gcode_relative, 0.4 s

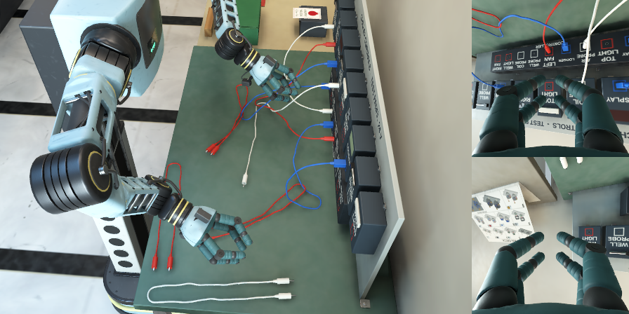R 351 -421 227, 87 -31 -38, 34 94 0, 18, tips 19 -17 131, 19 17 131, -19 17 131, -19 -17 131. L 462 106 214, 81 -24 -53, 29 96 1, 13, tips 19 14 131, 19 -15 131, -19 -14 131, -19 14 131. Base. Camera 385 -908 1112, -5 64 -76, 100 8 0

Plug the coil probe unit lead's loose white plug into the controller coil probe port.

T1 G91 G1 X0.0 Y0.0 Z0.0 A0.0 B0.0 C0.0 S17.8
T2 G91 G1 X-42.0 Y-44.1 Z-37.8 A0.0 B0.3 C-24.2 S13.0
